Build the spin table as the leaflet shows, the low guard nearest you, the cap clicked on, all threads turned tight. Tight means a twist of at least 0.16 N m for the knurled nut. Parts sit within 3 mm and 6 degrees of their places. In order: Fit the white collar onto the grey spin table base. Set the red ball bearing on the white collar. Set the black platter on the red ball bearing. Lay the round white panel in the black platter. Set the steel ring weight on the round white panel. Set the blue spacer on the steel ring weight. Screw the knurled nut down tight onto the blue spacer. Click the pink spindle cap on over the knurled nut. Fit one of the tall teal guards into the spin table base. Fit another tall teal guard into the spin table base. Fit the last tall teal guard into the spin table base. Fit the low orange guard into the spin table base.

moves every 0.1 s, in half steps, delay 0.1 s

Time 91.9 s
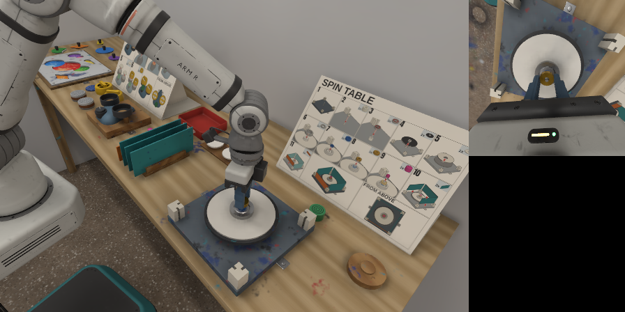C537 R510625372501600500558500582028e433516377

R499506503501628502500
R499506503501628502500
R499506503500628500500
R499506503500628500500
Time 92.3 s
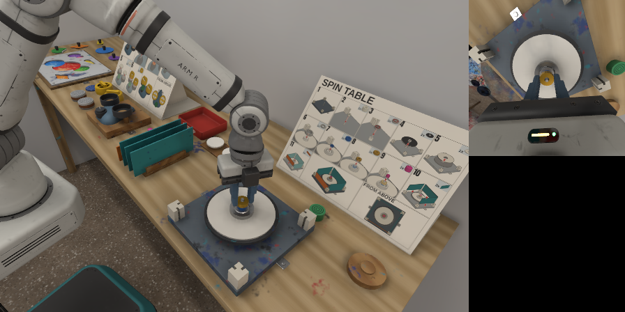C537 R510625372500600500600500506028e433516377

R499506503500628500500
R499506503500628500500
R499506503500628500500
R498506501500628500500
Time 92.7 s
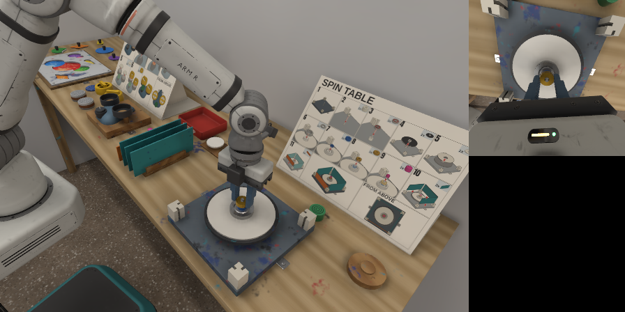C537 R510625372500600500567500425028e433516377

R498506501500628500500
R498506501500628500500
R498506501500628500500
R498506501500628500500
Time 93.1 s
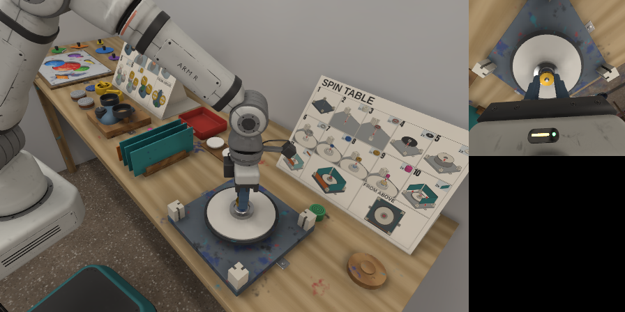C537 R510625372500600500483500401028e433516377

R498504501500628500500
R498504501498628501500
R498504501499628503500
R498504501500628500500
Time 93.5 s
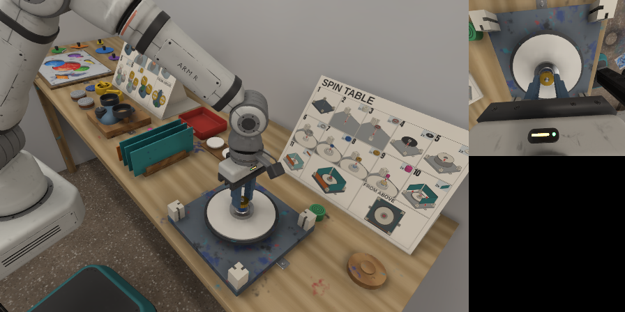C537 R510625372500600500412500452028e433516377

R498504501500628500500
R498504501500628500500
R498504501500628500500
R498504501500628500500
